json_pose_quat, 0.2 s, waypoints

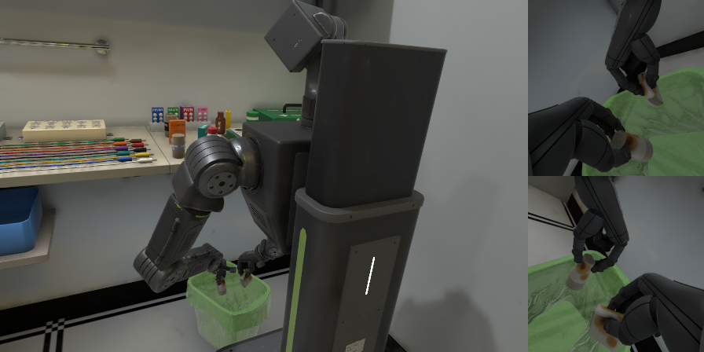R 450 -45 308, 7 5 -100, 84 54 8, 4, tips 13 31 103, 20 47 105, 6 47 104, -9 36 47, -18 35 43. L 452 51 309, 7 -5 -100, -84 54 -8, 16, tips 13 -24 105, 20 -53 105, 5 -52 105, -8 -34 54, -17 -33 49. Base. Camera -524 409 1107, 83 -43 -35, -43 -90 7
{"right": {"position": [0.450, -0.045, 0.308], "rotation": [0.018, 0.478, 0.877, 0.038], "gripper": 0.004, "thumb": [0.013, 0.031, 0.103], "index": [0.020, 0.047, 0.105], "middle": [0.006, 0.047, 0.104], "ring": [-0.009, 0.036, 0.047], "little": [-0.018, 0.035, 0.043]}, "left": {"position": [0.452, 0.051, 0.309], "rotation": [0.017, -0.477, 0.878, -0.038], "gripper": 0.016, "thumb": [0.013, -0.024, 0.105], "index": [0.020, -0.053, 0.105], "middle": [0.005, -0.052, 0.105], "ring": [-0.008, -0.034, 0.054], "little": [-0.017, -0.033, 0.049]}, "base": [0.000, 0.000, 0.000]}

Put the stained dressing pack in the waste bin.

{"right": {"position": [0.451, -0.045, 0.308], "rotation": [0.019, 0.479, 0.877, 0.039], "gripper": 0.000, "thumb": [0.014, 0.039, 0.101], "index": [0.019, 0.043, 0.103], "middle": [0.005, 0.043, 0.102]}, "left": {"position": [0.453, 0.051, 0.309], "rotation": [0.018, -0.477, 0.878, -0.038], "gripper": 0.015, "thumb": [0.013, -0.026, 0.104], "index": [0.020, -0.054, 0.105], "ring": [-0.008, -0.034, 0.053]}}
